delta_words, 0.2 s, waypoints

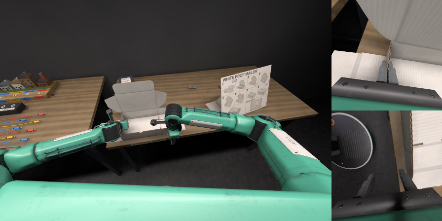R 33 594 310, 0 100 0, -17 0 99, 62. L -281 619 431, -12 66 74, 99 0 16, 2. Base. Camera 661, 0 76 65, 100 0 0

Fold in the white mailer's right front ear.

R left 6 down 9 away 23 tipaway 0 L left 2 down 3 away 2 tipaway 1 close 2 B500500500
